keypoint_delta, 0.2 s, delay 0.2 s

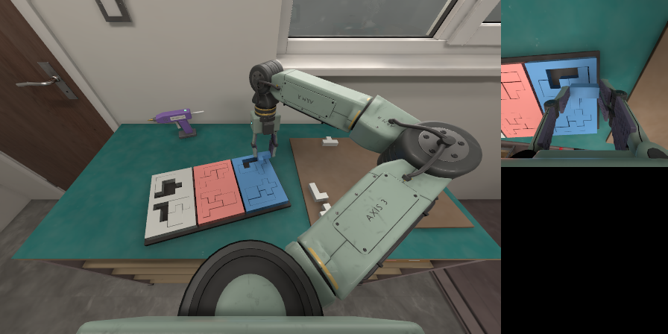R 48 428 433, 2 99 -10, 98 0 20, 49. Base. Head 0 50. Camera 516, 0 77 64, 100 0 0

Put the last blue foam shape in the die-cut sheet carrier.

R452512509508499495497500502 E501500
